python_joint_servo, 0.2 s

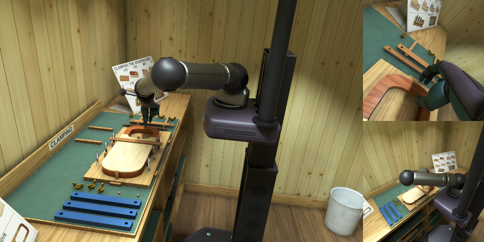R joints -54 79 -69 118 61 36 47, 431 -122 94, 1 -1 -100, -1 -100 1, 33, tips 15 23 125, 24 71 125, 6 70 125, -10 40 66, -22 39 59. Torso joints 839. Base. Camera 125 1067 647, 11 -91 -41, -99 -14 5
arm.servo_j([-0.935, 1.384, -1.207, 2.058, 1.072, 0.624, 0.824])
arm.gripper.move(0.033)
arm.move_thumb(0.015, 0.023, 0.125)
arm.move_index(0.024, 0.071, 0.125)
arm.move_middle(0.006, 0.070, 0.125)
arm.move_ring(-0.010, 0.040, 0.066)
arm.move_little(-0.022, 0.039, 0.059)
torso.move(0.839)
base.move(0.000, 0.000, 0.000)

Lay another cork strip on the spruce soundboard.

arm.servo_j([-0.700, 1.341, -1.174, 2.011, 1.120, 0.519, 0.621])
arm.move_ring(-0.010, 0.040, 0.067)
arm.move_little(-0.021, 0.039, 0.060)
